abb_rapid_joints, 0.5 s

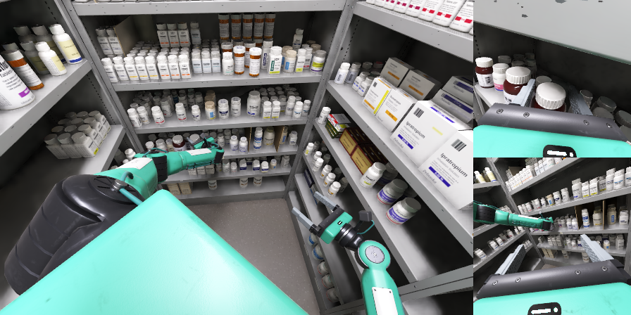R joints 10 11 -31 101 86 -46 121, 515 80 242, 23 97 -7, 96 -24 -15, 110. L joints 34 45 -57 48 -24 -76 -58, 593 754 113, 19 98 -9, 98 -19 0, 66. Torso joints 563. Camera 115 53 809, 53 44 -73, 64 -77 0
T_ROB_R: MoveAbsJ [10.1,11.4,-31.0,100.7,86.4,-46.3,121.1], vmax, fine, tool0;
T_ROB_R: g_MoveTo 110.0;
T_ROB_L: MoveAbsJ [33.8,44.9,-56.8,48.2,-24.1,-76.4,-58.2], vmax, fine, tool0;
T_ROB_L: g_MoveTo 65.5;
Set_torso [563.0];

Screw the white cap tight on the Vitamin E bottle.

T_ROB_R: MoveAbsJ [10.1,11.4,-31.0,100.7,86.4,-46.3,121.0], vmax, fine, tool0;
T_ROB_L: MoveAbsJ [37.6,39.5,-55.0,39.2,-22.7,-80.3,-59.6], vmax, fine, tool0;
T_ROB_L: g_MoveTo 40.5;
